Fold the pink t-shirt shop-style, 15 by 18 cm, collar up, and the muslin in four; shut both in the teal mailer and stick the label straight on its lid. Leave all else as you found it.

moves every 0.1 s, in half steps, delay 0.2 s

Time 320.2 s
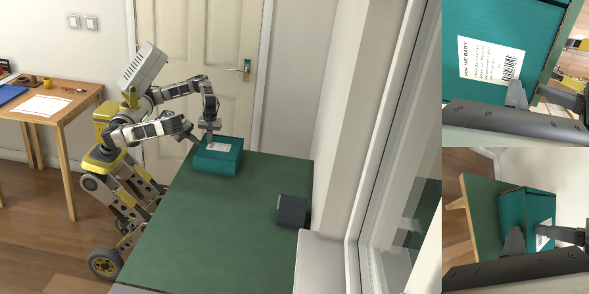C531 R485766708577564500564423501000e458706641 L498761702502600500403502522000e484711773

R489492495500500500506 L496480503500500502510
R485488490 L500464502500498500507
R485484482500500502508 L503458506498496500510
R487480465 L504456518494494499500
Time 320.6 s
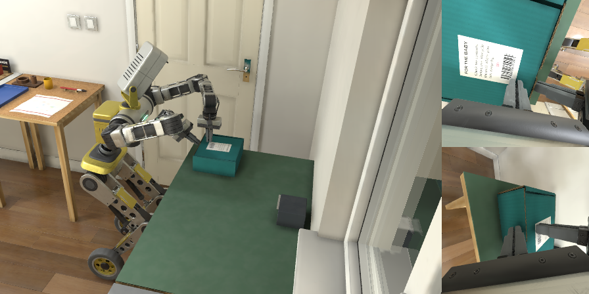C531 R484765707577564500564423501002e457705641 L497758703501600500402501522009e484711773

R490478451501500504508 L506456531490492497515
R490476439499498506500 L508460543490492497500
R491474431499500506508e451486416 L511462551490492497510e482490561
R490472427501500506500e440490411 L512468559490490497500
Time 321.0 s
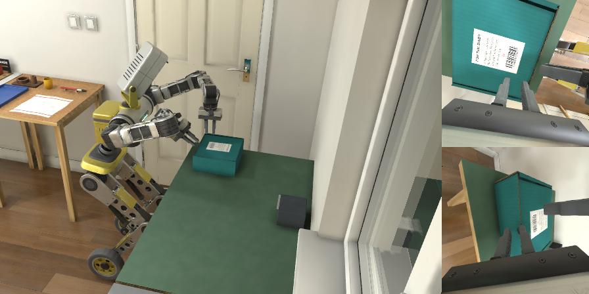C531 R481760698575566501566425500018e453703632 L498749707503600494402504517024e482708778

R492472424501500506508 L510470561490490497509
R492476426499500508500 L509474555490490497500
R493476430499500508509 L509478551490490499507
R493476432499500508500 L507480550492490501500
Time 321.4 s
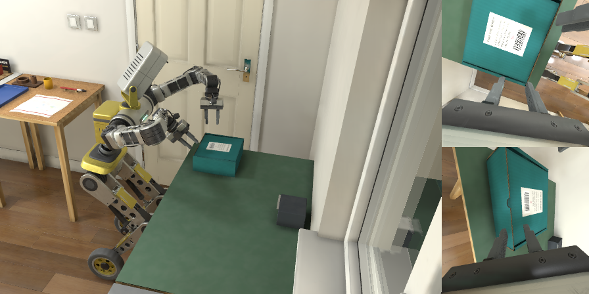C531 R479755682572569501569428501034e441702613 L500742720506599487401507510043e478707792

R493476432499500508509 L507478550494490501507
R495476432499502508500 L507480550494490501500
R495476432501502508509 L506482548494490501507
R495476432501500508500 L506482548494490501500
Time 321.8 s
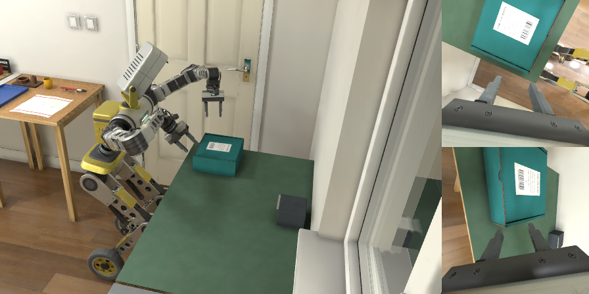C531 R478749668568574501574432501052e425705599 L502737730507598481400507502057e474709802

R495476432499500508509 L506484548492490499508
R497476434499500508500 L507486550492488499500e473506538
R497478434499500508507 L506488548494490501505e472504534
R498480438499500508500 L505490542494492501500
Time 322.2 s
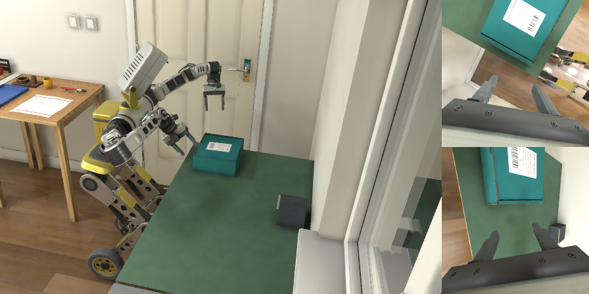C531 R476744653563578501578437501070e411711590 L503734741509597476400507494072e469711811

R497484446499500506503 L505494538494492501500
R499488460499500504500 L504496530496492501500
R498492472499502504500 L500498518
R500496486e492496499 L501500508500498500500
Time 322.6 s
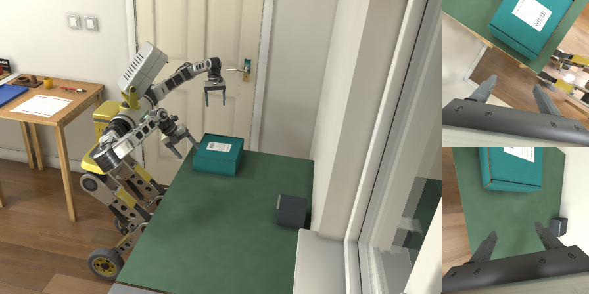C531 R476740641559581501581441501080e401716586 L505732750510596472401506487077e464712817

L501500504500500500503
hold
hold
hold
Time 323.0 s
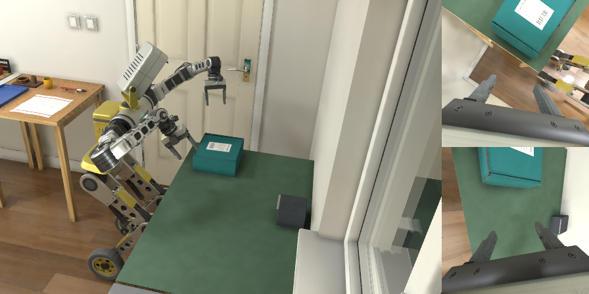C531 R476739638558582500582442501080e399716586 L505731751510595472401506486080e463713819

hold
hold
hold
hold
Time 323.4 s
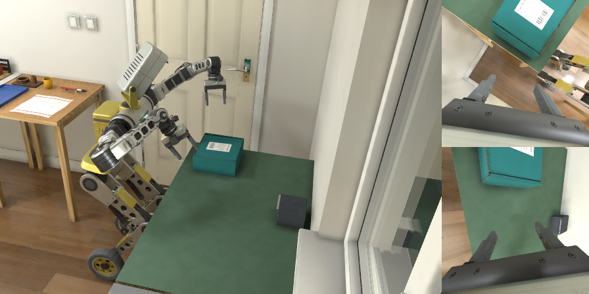C531 R476739638558582500582442501080e399716586 L505732751510595472401506486080e463713819

hold
hold
hold
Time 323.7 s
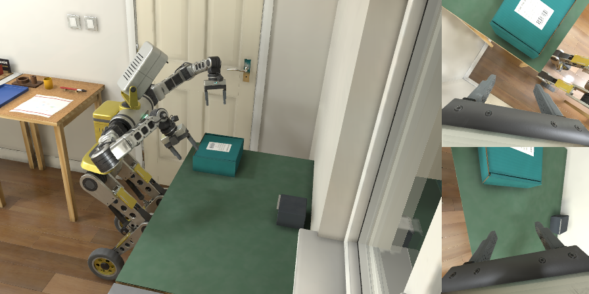C531 R476739638558582500582442501080e399716586 L505732751510595472401506486080e463713819

hold
hold
hold
hold
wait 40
done
